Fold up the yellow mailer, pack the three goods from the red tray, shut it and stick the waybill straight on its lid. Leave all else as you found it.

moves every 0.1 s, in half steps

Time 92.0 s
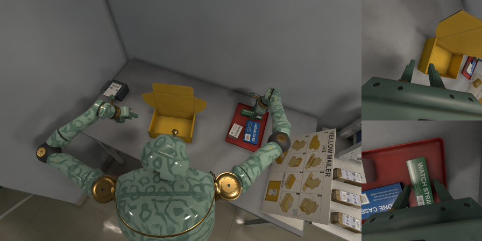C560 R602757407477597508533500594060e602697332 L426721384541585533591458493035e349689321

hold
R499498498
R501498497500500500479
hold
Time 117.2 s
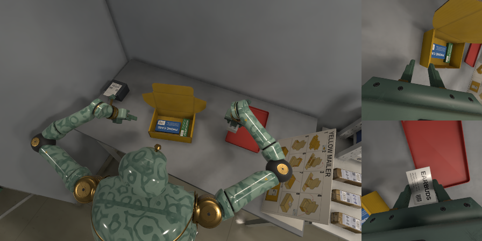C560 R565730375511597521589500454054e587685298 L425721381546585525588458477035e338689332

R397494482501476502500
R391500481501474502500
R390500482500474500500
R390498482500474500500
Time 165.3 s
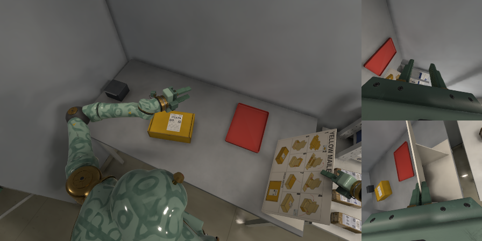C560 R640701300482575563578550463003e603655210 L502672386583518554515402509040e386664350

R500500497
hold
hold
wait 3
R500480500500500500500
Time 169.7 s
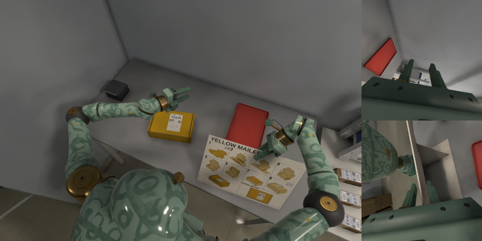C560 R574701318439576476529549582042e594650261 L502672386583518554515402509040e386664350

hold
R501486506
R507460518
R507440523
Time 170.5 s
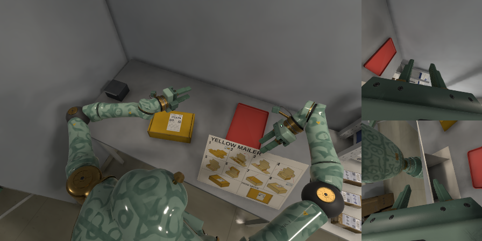C560 R575684322438575476529550582058e589639265 L502672386583518554515402509040e386664350

R496458492
R498490496
hold
hold
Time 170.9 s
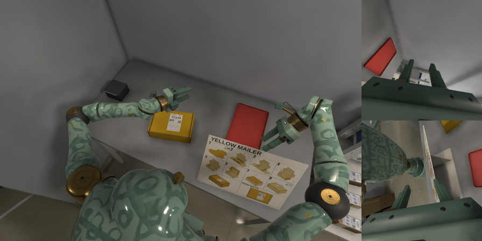C560 R574676321438575476529550582060e589636264 L502672386583518554515402509040e386664350

R498500499
hold
hold
hold
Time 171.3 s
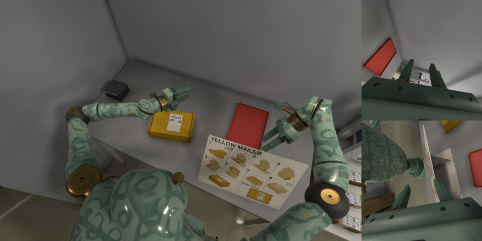C560 R574676321438575476529550582060e589636264 L502672386583518554515402509040e386664350

hold
hold
hold
hold
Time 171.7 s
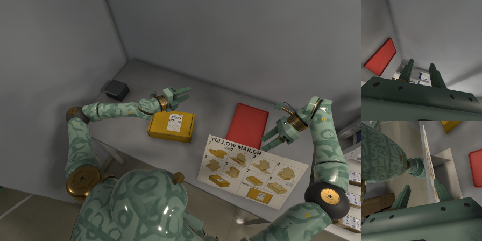C560 R574676321438575476529550582060e589636264 L502672386583518554515402509040e386664350

hold
hold
hold
hold
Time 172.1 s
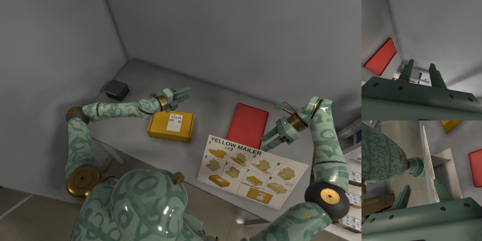C560 R574676321438575476529550582060e589636264 L502672386583518554515402509040e386664350

done
